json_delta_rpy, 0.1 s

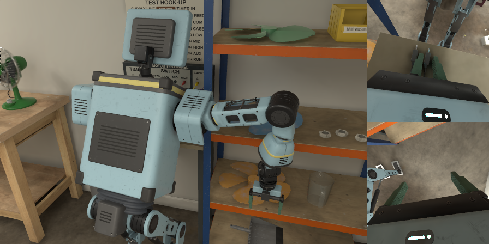R 104 -545 713, 0 -1 -100, 0 -100 1, 110. L 374 -51 837, -66 -7 -74, -10 99 0, 24. Base. Camera -914 -599 1611, 83 35 -44, 37 -93 -3

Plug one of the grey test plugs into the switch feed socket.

{}
